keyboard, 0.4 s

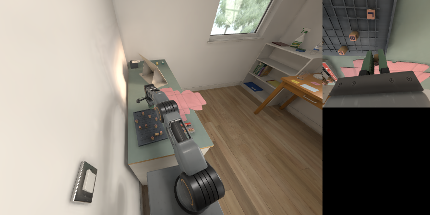R -88 670 661, 0 100 0, -49 0 87, 14. Base. Head -11 46. Camera 746, 0 72 70, 100 0 0

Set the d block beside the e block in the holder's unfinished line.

> d73 r6 s55 e5 x6
